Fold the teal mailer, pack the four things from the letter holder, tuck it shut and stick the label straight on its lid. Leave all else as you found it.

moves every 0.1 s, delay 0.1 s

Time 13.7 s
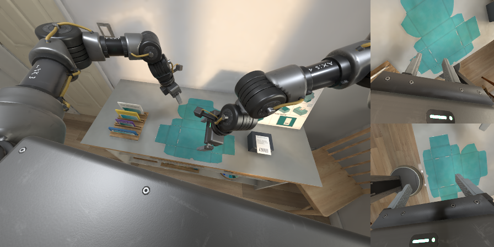C558 R517618313466591522517482597110e596529309 L492629370528596506554489416052e417548347 E516558

L526479494504518493500
L527478493504519493500
L526479493504519493500
L525482494504519493500
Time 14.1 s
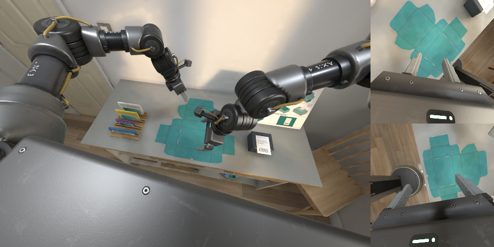C558 R517618313466591522517482597110e596529309 L501622368537593504533490406052e419545347 E516558

L524488494504519493500
L522496495504519493500
L520503495504519493500
L518508496504518493500
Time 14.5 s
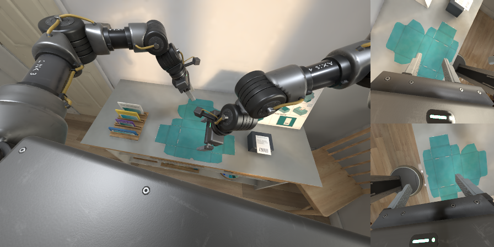C558 R517618313466591522517482597110e596529309 L512617366547588497503495400052e422544348 E516558

L517510496504517493500
L511507497503511495500
hold
L501500500
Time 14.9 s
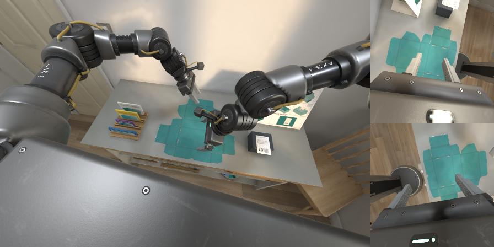C558 R517618313466591522517482597110e596529309 L517620365552585491484500401052e424548348 E516558

L500500500500500500500
hold
hold
R501501500 L500501500
R500505500e500505500 L500506500e501501500
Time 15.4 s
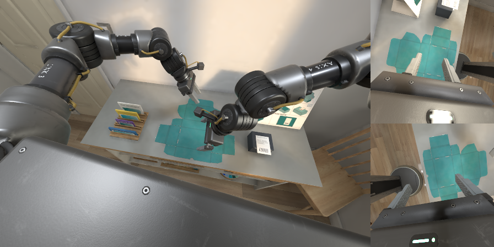C558 R517618313466591522517482597110e596529309 L517620365553585491483500401052e425548348 E516558

R500512500e500512500 L500512499e501508500
R500519499e500519500 L499519499e500516500
R500524500e500524500 L500524500e500523500
R500527500e500528500 L500527501e501526500
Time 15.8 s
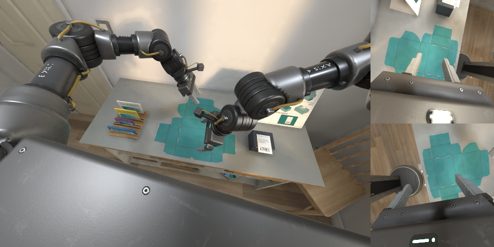C558 R517619313466591522517482597110e596529310 L517621365552585491483500401052e425548348 E516558

R500527500e500528500 L500527500e501527500
R500526500e500526500 L500526500e500526500
R500524500e500524500 L500524500e500524500
R500524499e500523500 L500523500e501524500
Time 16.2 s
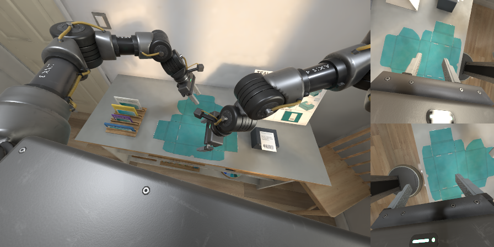C558 R517620313466591522517482597110e596529309 L517622365553585491483500401052e425547348 E516558

R500521499e500521500 L500521499e500522500
R500520500e500520500 L500520499e500521500
R500519500e500519500 L500519500e500519500
R500519500e500519500 L500518500e500519500
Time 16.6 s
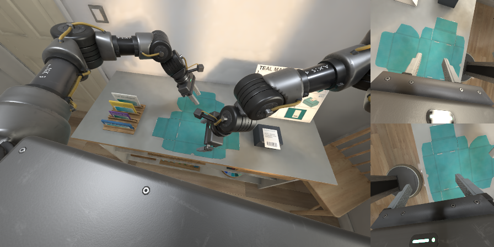C558 R517620313466591522517482597110e596530309 L517622365552585491483500401052e425547348 E516558

R500520499e500520500 L500520500e501519500
R500517499e500518500 L500517499e500518500
R500516500e500516500 L500516500e500516500
R500516500e500516500 L500516500e500516500
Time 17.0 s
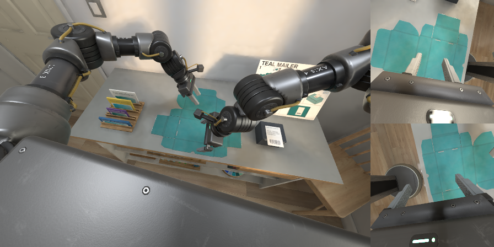C558 R517620313466591522517482597110e596530310 L517622365553585491483500401052e425548348 E516558

R500517500e500517500 L500517500e500516501
R500519500e500519500 L500519499e500520501
R500518500e500518499 L500519500e500520500
R500515500e500515499 L500515500e500518500
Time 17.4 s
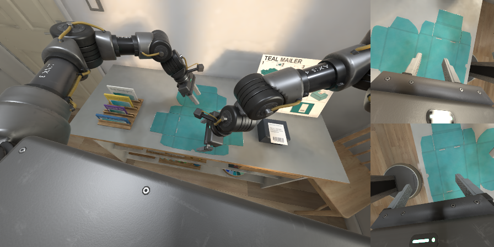C558 R517620313466591522517482597110e596530310 L517622365553585491483500401052e425548348 E516558

R500508500 L500508500e500510501
Le500504501
hold
R500500499
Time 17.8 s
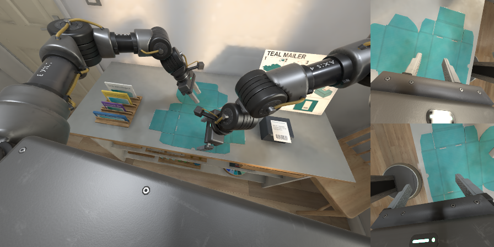C558 R517617313466591522517482597110e596528309 L517620365553585491483500401052e425546348 E516558

hold
hold
E497499
E480493
E456484
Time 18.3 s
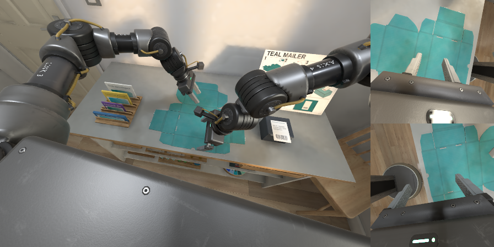C558 R517617313466591522516482597110e596528309 L517620365553585491483500401052e424546348 E516558

E438477
E441478
hold
hold
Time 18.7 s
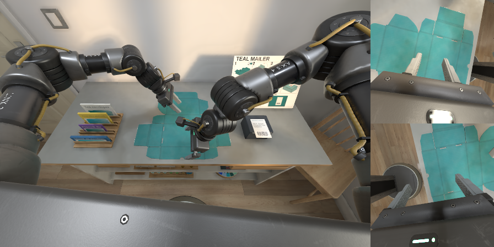C554 R501619313462591515496482598110e578529325 L490621363553585502504500400052e402548328 E504554

hold
hold
hold
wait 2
R501509497502500500460 L500522504500500500540
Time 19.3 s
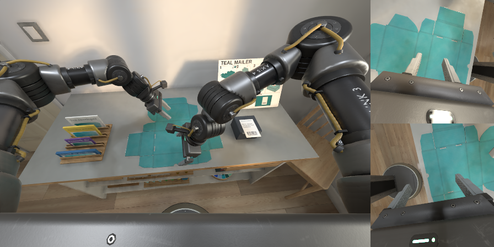C552 R495619312461591512490482598110e572530330 L481622362553585506510500401052e396548321 E500553

R501518494504500500460 L500545507500500500540
R501524492504500500460 L499559509500501500540
R500524492504500501460 L499559510500501500540
R501524491505500501472 L499556509500500500537e519530502
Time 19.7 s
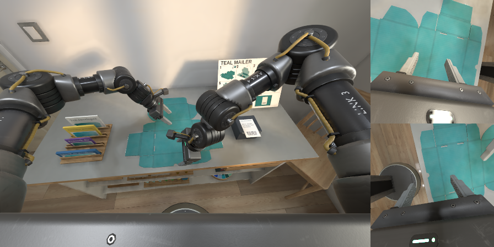C552 R495625310461591516490479597080e569535330 L481635364553585505510500400074e400557322 E500553

R502523491506500500500 L500552507
R502523491506500500500 L500538505
R501523491505501500500 L499524500
R501524491505501501500 L500511490
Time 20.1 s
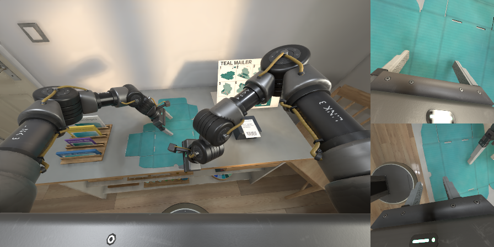C552 R496634307460589521490473596052e564545331 L481655367553585504509499400110e407569322 E500553

R501523492505500501500 L501506479500500501500
R501523492505500500500 L502506471
R501523492505500500500e487525495 L504506470
R501523492505500500500e490526495 L503506470
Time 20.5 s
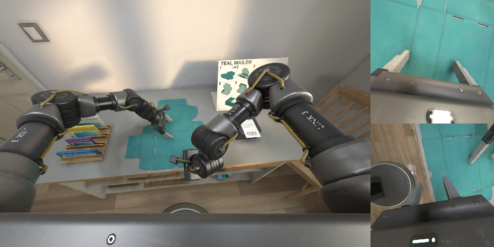C552 R496644303460587528491465593052e561557330 L481657362553584505510500400110e403570320 E500553

R501522492505500500500e493527494 L503506471
R501515495e496519497 L502506479
Re498507499
R501501500
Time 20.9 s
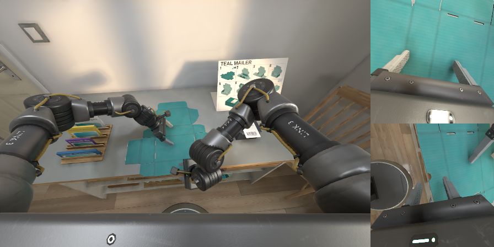C552 R497653300459585534491460591052e558567328 L482658353553585505510500400110e399572318 E500553

hold
hold
R503513507500499501500e531517497 L500507498
R505523514500498501500 L500509500
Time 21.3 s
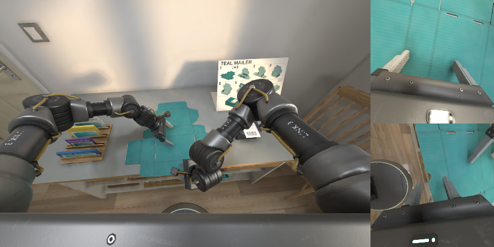C552 R497653300459585534491460591052e558567328 L483657352553585505510500400110e399572318 E500553

R506521520
R502508519500499501500
R499496515
R498488508
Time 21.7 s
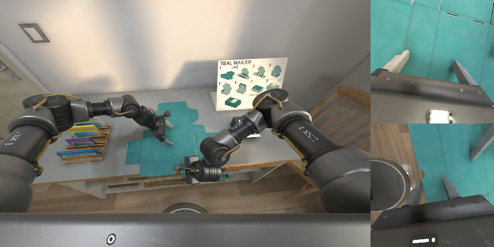C552 R498659307458585533490459591052e572574327 L482658353553585505510500400110e398572319 E500553

R499482506499500500500
R499481508498500500500
R498480511494500500500
R498481514490501499500
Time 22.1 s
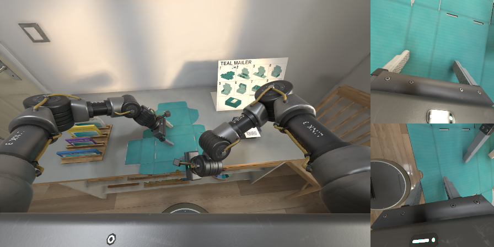C552 R498653309458586530489462592053e572568329 L482657353553584505510500400110e399572319 E500553

R497482517486501499500
R497485520484501499500e512472503
R497489523483500499500e511477501
R497492526484500499500
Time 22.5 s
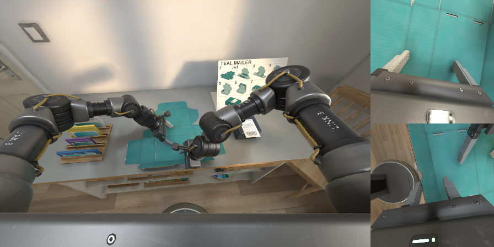C552 R497646314460591513488481597053e575557330 L482657353553585505510500400110e399572319 E500553

R497494527489501499500
R497497527
R497500527
R497503528
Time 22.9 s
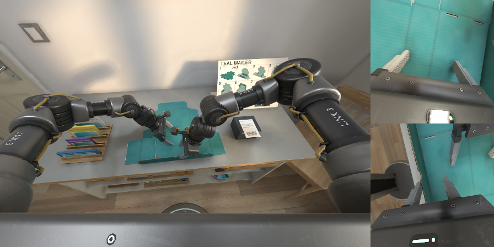C552 R496644323462592501488494599052e577552331 L482658353553585505510500400110e399572319 E500553

R497508528
R498512526
R498516523
R498518519
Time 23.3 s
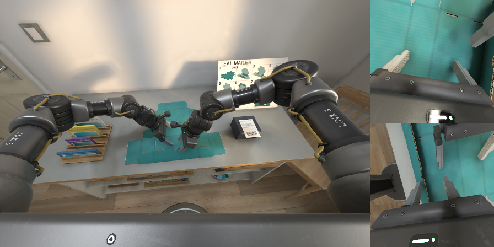C552 R495647332462592501488494599052e577553331 L482658353553585505510500400110e399572319 E500553

R499519515
R499520513e495511499
R500523512e494511499
R500524511
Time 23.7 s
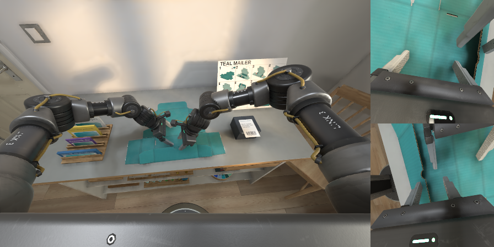C552 R494650337461592499488496599053e575556331 L482658354553585505510500400110e399572320 E500553

hold
R500520509504501499500
R500519508
hold
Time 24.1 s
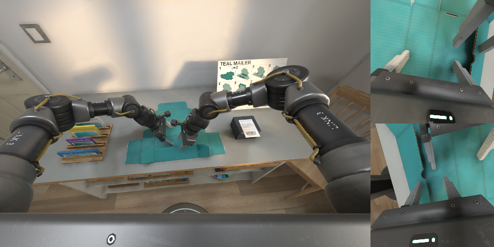C552 R494652337461592498488497599053e574557331 L482658354553585505510500400110e399572320 E500553

hold
hold
hold
hold
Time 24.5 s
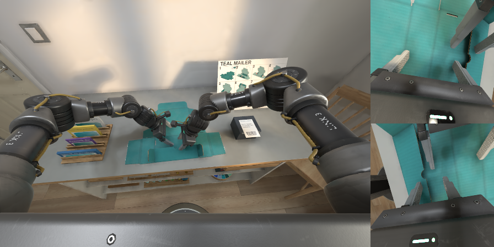C552 R494654338461592500488495599053e573558331 L482658354553585505510500400110e399572319 E500553

R502493504502501498500
R503476504501500497500
R507462502500500494500
R513459495498500492500
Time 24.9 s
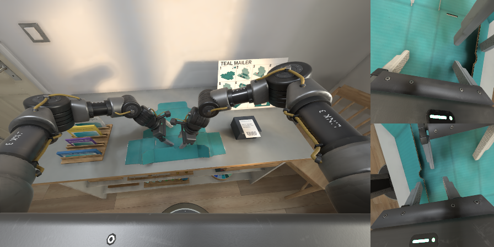C552 R495649337463593500488495599052e574554331 L483658353553584505510500400110e399572319 E500553

R523470480497500490500e502464501
R531484468496500490500
R537496459496500489500
R539499456495500489500
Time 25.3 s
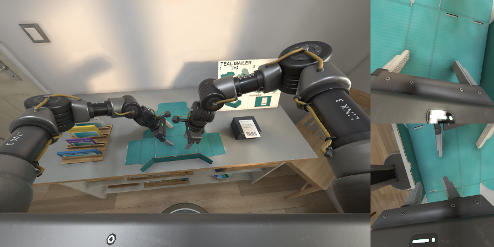C552 R504637328476597497488500599052e575542331 L483658353553584505510500400110e399572319 E500553

R540500455495499489500e508491499
R539500456495499490500e506490499
R538503457495500490500
R535507461495500489500
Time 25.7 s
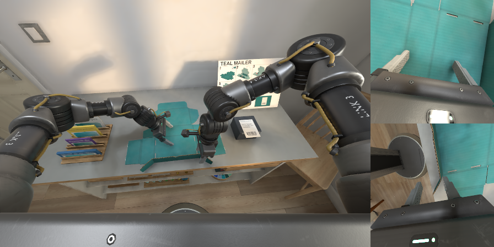C552 R520637311489599491488508599052e578538331 L482658353553584505510500400110e399572319 E500553

R524523474496500491500
R513536490497499493500
R510532506501500496500
R512516519505500498500
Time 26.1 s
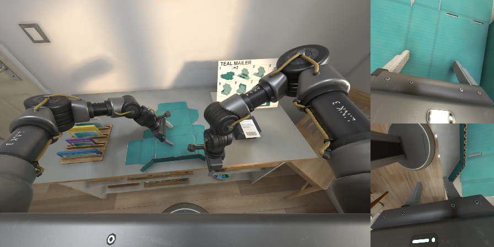C552 R528645302499599487488513598052e576544331 L482658353553585505510500400110e399572319 E500553

R514506526507500500500
R512503530507500501500
R505503532507500501500e508495500
R498502532506500501500e501494500
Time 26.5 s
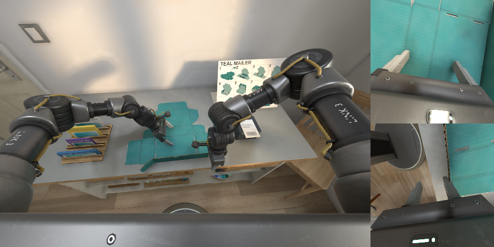C552 R533649312500600496489504599052e580546331 L482658353553585505510500400110e399572319 E500553

R487502529
R479501526
R473501517
R471500509
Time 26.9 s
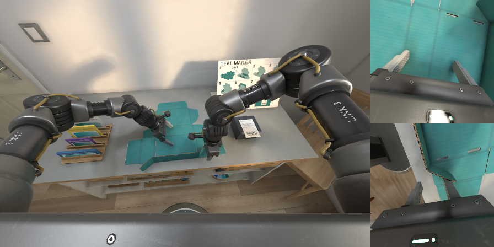C552 R527649322499600500488500599052e578544331 L482658353553585505510500400110e399572319 E500553

R471500501
R472501497
R476501495
R481501495
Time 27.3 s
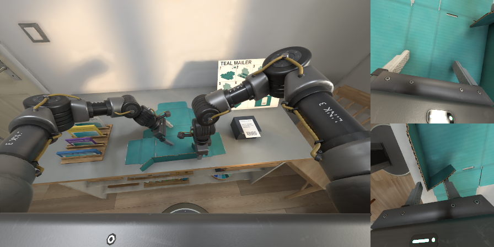C552 R516649322500600500489500599052e568545331 L482658353553584505510500400110e399572319 E500553

R489501497
hold
hold
hold
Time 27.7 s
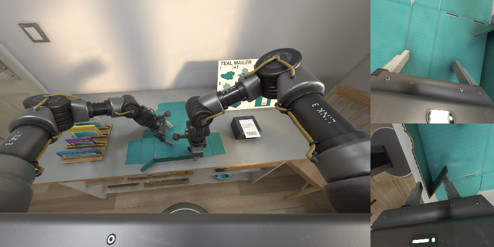C552 R512649321500600500489500599052e563546331 L482658353553584505510500400110e399572319 E500553

hold
hold
R501501502
hold
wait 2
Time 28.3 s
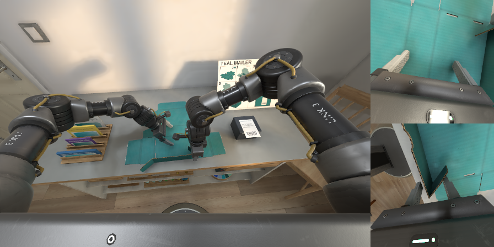C552 R512649321499600500488500599052e563546331 L482658353553584505510500400110e399572319 E500553

R500501500500500500460
R500501499500500500460
R500501499500500500460
R500501500
hold
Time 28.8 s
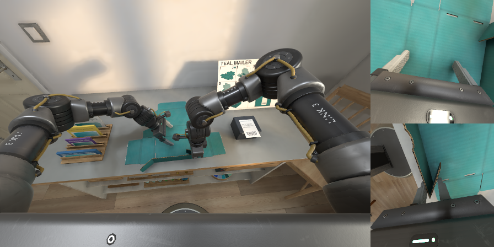C552 R512649320499600501489499599026e563546331 L482658353553584505510500400110e399572319 E500553

R500501501
hold
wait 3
R500491501499500500540e498489500 Le503504500
R500480501499500500540
